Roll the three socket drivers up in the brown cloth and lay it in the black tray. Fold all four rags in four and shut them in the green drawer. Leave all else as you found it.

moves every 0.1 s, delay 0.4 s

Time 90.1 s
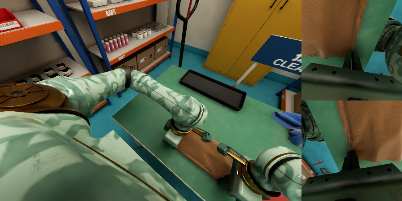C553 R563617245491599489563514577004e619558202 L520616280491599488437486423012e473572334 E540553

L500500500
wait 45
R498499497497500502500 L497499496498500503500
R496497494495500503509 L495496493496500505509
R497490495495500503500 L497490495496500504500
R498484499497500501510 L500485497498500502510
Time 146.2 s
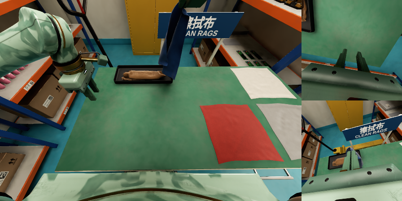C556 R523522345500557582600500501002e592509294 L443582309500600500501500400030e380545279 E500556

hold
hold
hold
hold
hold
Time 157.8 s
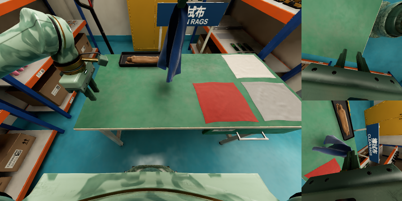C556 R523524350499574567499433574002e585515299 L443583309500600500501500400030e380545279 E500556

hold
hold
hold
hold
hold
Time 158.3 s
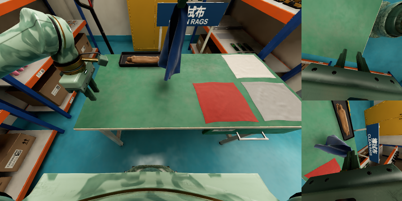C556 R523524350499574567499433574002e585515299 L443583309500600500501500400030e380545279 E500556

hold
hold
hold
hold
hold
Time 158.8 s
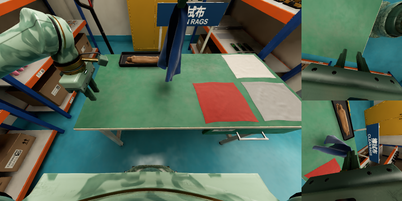C556 R523524350499574567499433574002e585515299 L443583309500600500501500400030e380545279 E500556

hold
hold
hold
hold
hold
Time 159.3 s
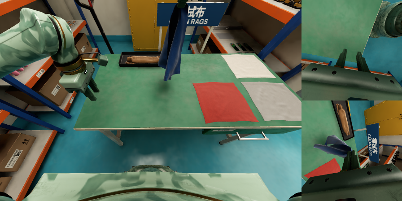C556 R523524350499574567499433574002e585515299 L443583309500600500501500400030e380545279 E500556

hold
hold
hold
hold
hold
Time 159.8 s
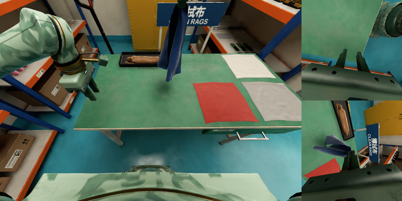C556 R523524350499574567499433574002e585515299 L443583309500600500501500400030e380545279 E500556

hold
hold
hold
hold
hold
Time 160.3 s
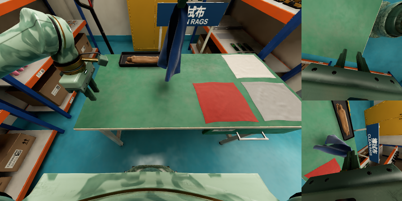C556 R523524350499574567499433574002e585515299 L443583309500600500501500400030e380545279 E500556

hold
hold
hold
hold
hold
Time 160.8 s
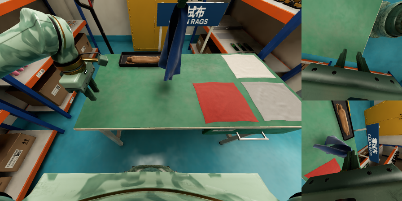C556 R523524350499574567499433574002e585515299 L443583309500600500501500400030e380545279 E500556

hold
hold
hold
hold
R500500500 L503500502501498498500
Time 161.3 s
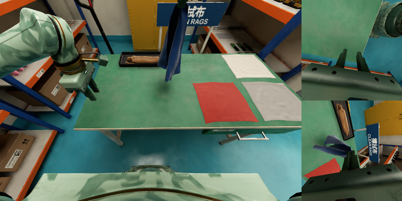C556 R523524350499574567499433574002e585515299 L443583309500600500501500400030e380545279 E500556

R500500501 L506500504501496495503
R500501502 L509501506501494492500
R500501503499500500500 L510501509502493491500
R500501504 L512502509503492491500
R500502503 L513502509503492490500
R500502503 L513501509502492490500
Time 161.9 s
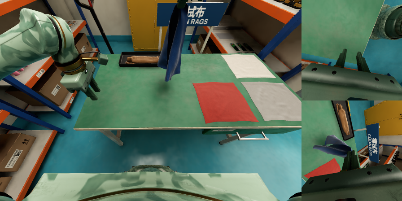C556 R523524350499574567500433574002e585515299 L444583310503600500504500400033e380546279 E500556

R500502503499500500500 L513501509502492490503
R500502503 L513501508503492490500
R500502503 L513501507503492490500
R500502503 L514501507502492490500
R500502503 L514501508502492490503
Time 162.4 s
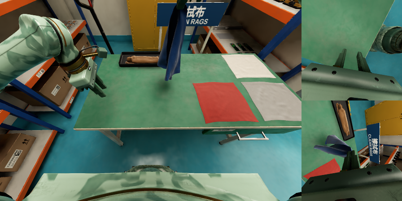C556 R523525352499575566500434575002e585516300 L451584315520598506519502402033e380552277 E500556

R501502503499500500500 L514501508503492490500
R501502503 L514500507503492490500
R500503503 L515500507503492490500
R500503503499500499500 L515501507504492491500
R500503503 L515500507506492491500
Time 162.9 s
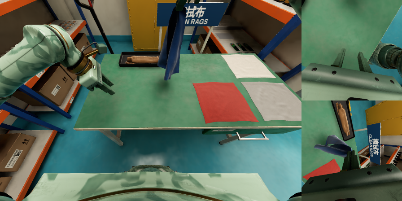C556 R523527354499576565500435576002e584518301 L458585320536592515534502406039e381558276 E500556

R500502503499500500500 L514500507506493491503e504518494
R500503502 L515500506506493491500
R500503502499499500500 L516501506507493491500
R500503502498499500500 L516500506507493492500
R500503503498500500500 L516500506506493492500
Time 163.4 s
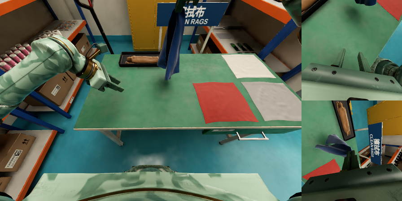C556 R523529357500577564499436577002e583519301 L466585324549583528548501412039e382565274 E500556

R500504503 L516500506506492491500
R500504502499500500500 L516500506507492491500
R500503502499500500500 L517500505507493492500
R500503502499500500500 L517500505506493492503
R500504503499500500500 L517500505506492491500
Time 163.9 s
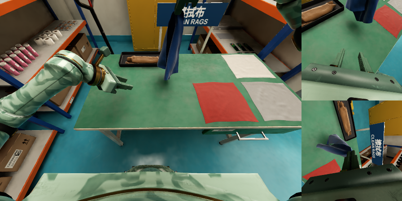C556 R523530358500579561499439579002e582520302 L474586328556570544559503420042e385574272 E500556

R500504503499500500500 L517500504506493491500
R500503501499500500500 L514499502505494493500
R500502500499500500500 L509499502504496496500
L504499501502498498500
R500500500
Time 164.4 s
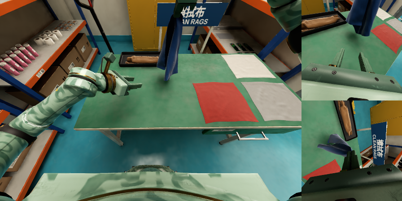C556 R523533360500580560499440580002e581522302 L483586332559555560571501429045e393586269 E500556

hold
hold
L500500499
hold
hold
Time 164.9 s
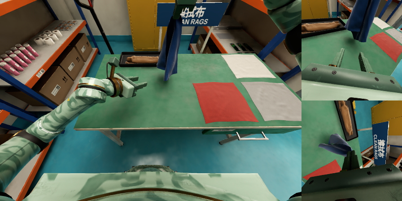C556 R523534361500581559499441581002e581522303 L488586333559547566575500434045e398592267 E500556

L505499499501499500500
L511499498
L517499497501498499500
L521499498502497498497
L522499499502497498500
L522498499502497499500
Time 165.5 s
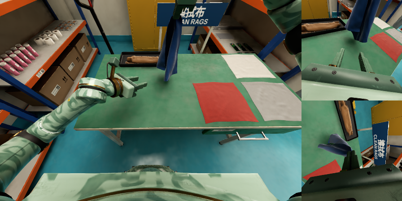C556 R523534361500581559499441581002e581522303 L489586333558547567575500434045e399593267 E500556

L522498501502497499500
L522499502503496499500
L522499503503496498500
L522499504502497498497
L522498506502497498500
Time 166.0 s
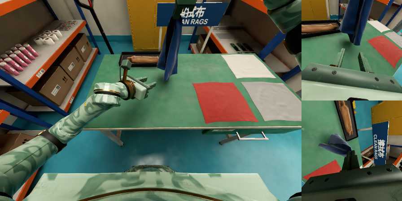C556 R523534361500581559499441581002e581522303 L499586333556543571578500438042e412599269 E500556

L521499507502497499500
L519502509
L516504511
L512504509
L508503506
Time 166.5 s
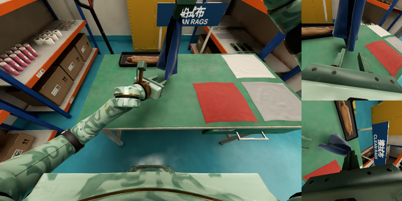C556 R523534361500581559499441581002e581522303 L511586335552539576582500443039e426603270 E500556

L504502503
hold
hold
L500499499
hold
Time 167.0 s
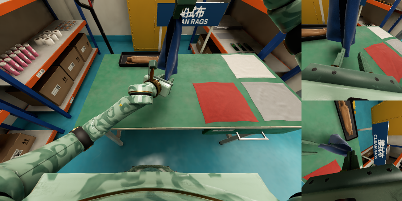C556 R523534361500581559499441581002e581522303 L519588340551538577583501444039e434602272 E500556

Le496498504
Le488489514
L500500499e480479524
Le479472527
Le480469527
Le483467526
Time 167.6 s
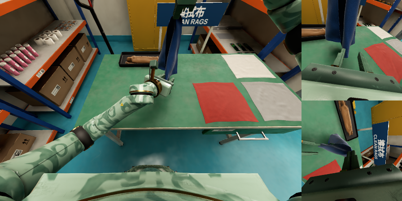C556 R523534361500581559499441581002e581522303 L520588341551538577583500444039e433602273 E500556

L500500499e486466525
L500500499e489464524
Le493473517
L500500500
hold
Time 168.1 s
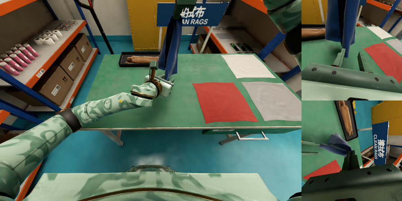C556 R523534361500581559499441581002e581522303 L519588341551537577583500445039e423587287 E500556

hold
L500499499
hold
L501500501500499500500
L502501504500497500503
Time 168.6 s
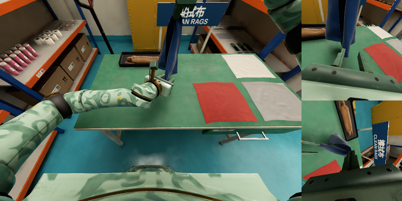C556 R523534361500581559499441581002e581522303 L519588341551537577583500445039e420577293 E500556

L503502507500494500500
L504503510500493500500
L504503511500492500500
L504503510500492500503
L503502507500494500500e512502501
L502501504500496500500
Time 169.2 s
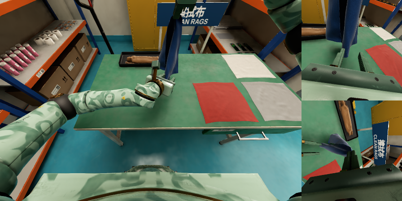C556 R523534361500581559499441581002e581522303 L520589343546538580587500450042e423578293 E500556

L501500502
hold
hold
hold
hold
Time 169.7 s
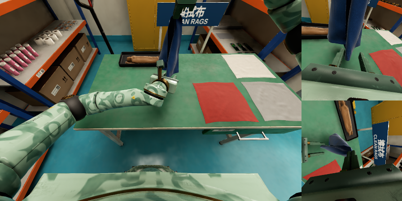C556 R523534361500581559499441581002e581522303 L522590347537538585591500460045e431580293 E500556

hold
hold
hold
hold
hold
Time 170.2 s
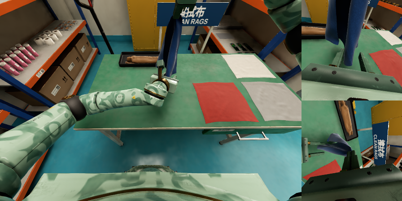C556 R523534361500581559499441581002e581522303 L522590348537538585591500460045e431580293 E500556

hold
hold
hold
hold
hold
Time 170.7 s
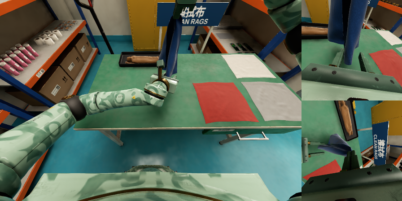C556 R523534361500581559499441581002e581522303 L522590348537538585591500460045e431580293 E500556

hold
hold
hold
hold
hold
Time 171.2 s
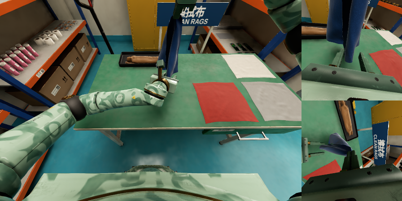C556 R523534361500581559499441581002e581522303 L522590348537538585591500460045e431580293 E500556

hold
hold
hold
hold
hold
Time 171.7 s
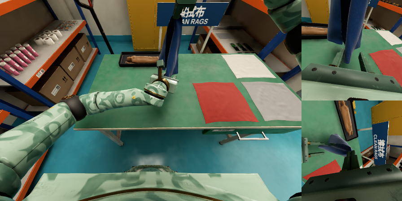C556 R523534361500581559499441581002e581522303 L522590348537538585591500460045e431580293 E500556

hold
hold
hold
hold
hold
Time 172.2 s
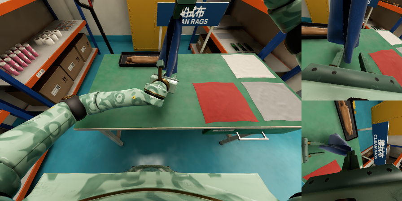C556 R523534361500581559499441581002e581522303 L522590348537538585591500460045e431580293 E500556

hold
hold
hold
hold
hold
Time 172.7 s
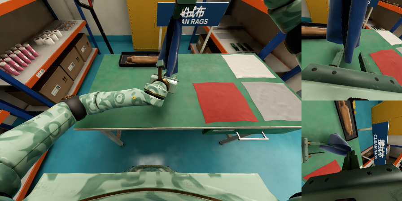C556 R523534361500581559499441581002e581522303 L522590348537538585591500460045e431580293 E500556

hold
hold
hold
R500499499500499500500 L497498495
L494496489
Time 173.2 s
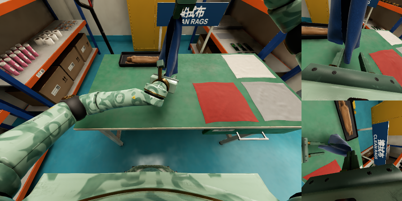C556 R523534361500581559499441581002e581522303 L522590348537538585591500460045e431580293 E500556

R500499499500498500500 L492493484500501500500
R499498499500497500500 L490492480500502500500
R500498499500497500500 L489492479e487502496
R500499499500497500500 L488492480501501500500
R500499499500497500500 L488492480501502500500
R499499499500496500500 L486493482500502500500
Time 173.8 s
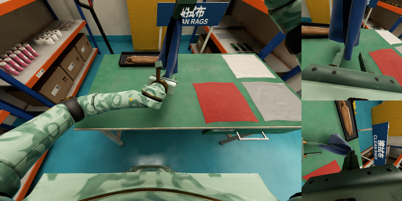C556 R523534361499581559498441581002e581523303 L520589344538538584591500459045e429582292 E500556

R499498499500494499500 L485494486500503500500
R500498499500491499500 L485496492500505500500
R500499499500489499500 L486498497500506500500
R500500499500487498500 L487499500499506500500e474485499
R500499499500486498500 L486500500499506501500e474484498
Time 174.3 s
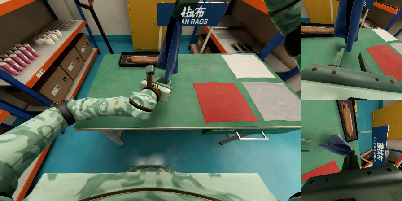C556 R522534361495581558493441581002e582524303 L513585333541537583590500456045e422583289 E500556

R500499499500486498500 L486500500500507501500e473485496
R500500499500486498500 L486501501500507500500
R501500499500485498500 L485500502500507500500
R501499498500485498500 L485500502499507500500
R501499498500486498500 L485500501499507501500
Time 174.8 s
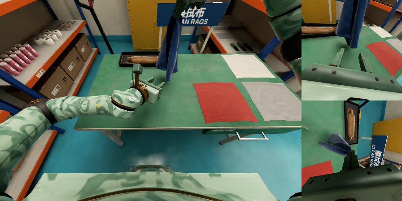C556 R522533361485581556474442577002e584528303 L506584331549538578585500447045e408578288 E500556

R501499498500486498500e499508501 L485501501500506501500
R501499499499486498500 L485501502500506500500
R501500499500486498500 L485500502500507500500
R501499498500486498500 L486500501499507501500
R502500498500486498500 L488501501499507501500
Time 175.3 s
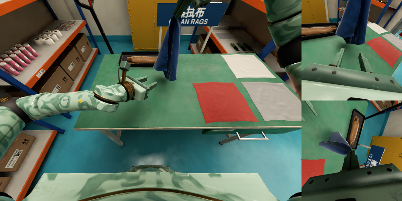C556 R523533360474582551452443567002e586532303 L497584332559539571577500436045e394570283 E500556

R502500498500486498500 L489501501500506500500
R501500499501486498500 L489501502500506500500
R501499499502486498500 L490501501500506500500
R501499499503486497500 L490500502500505500500
R501499499503488497500 L491501502500504500500
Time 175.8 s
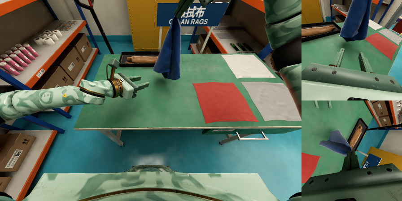C556 R524533360464584542434446552002e585535303 L490585333567540562568500427045e384562278 E500556

R501499499502493498500 L494500502500503500500
R500499499501497499500
R500499499
hold
hold
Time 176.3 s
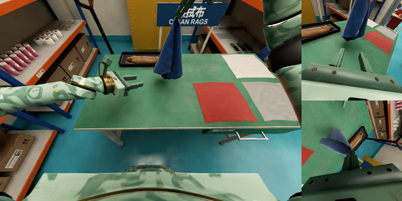C556 R524533359458584535421448531002e584536303 L484586334573540556561500420045e379556274 E500556

hold
hold
R501500499501494499500 L497500500500502501500
R502500499503489498500 L493500502500504501500
R501500499503487498500 L491500504500505500500
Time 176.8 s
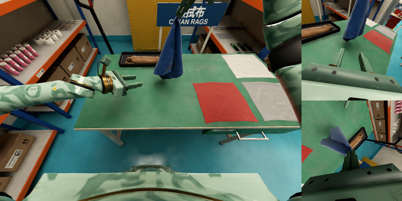C556 R524533359458584534419448529002e584536303 L484586334573540555560500420045e379555274 E500556

R501499498503486498500 L491501505500505500500
R501499498504486497500 L492501505500505500500
R502499499504486497500 L492501505500505500500
R502499499503487497500 L493501504499505500500
R501499499503487497500 L494501504500505500500
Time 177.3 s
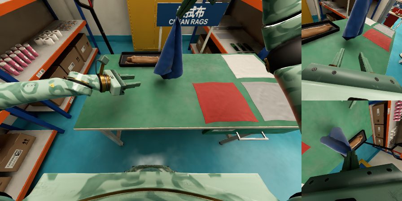C556 R525534359456584531415449517002e584537304 L482586335576541551556500417045e377550274 E500556

R502499499504486497500 L495501505500505500500
R501499498504486497500 L494501505500504501500
R502500498503487497500 L494501504500504501500
R501500498503487497500 L496501502500505500500
R501500499504486497500 L498501502500504500500
